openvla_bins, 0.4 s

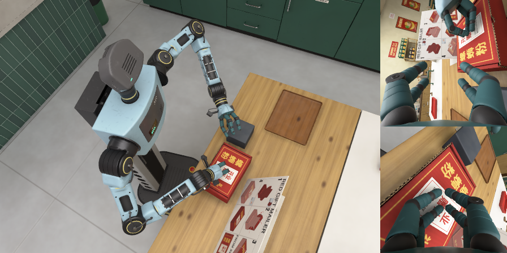R 155 202 1251, 54 -9 84, 73 -44 -52, 4, tips 18 -10 131, 19 10 131, -19 11 131, -19 -8 130. L 202 23 1235, 33 92 -21, -21 29 93, 59, tips 18 38 131, 19 -38 131, -19 -37 131, -19 38 131. Base. Camera 2088, -11 -48 -87

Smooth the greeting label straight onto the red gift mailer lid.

128 125 123 128 128 128 10 128 128 128 128 128 128 128 128 128 128 128 128 128 128 128 128 128 128 136 128 128 128 128 128 128 128 128 128 128 128 128 128 128 128
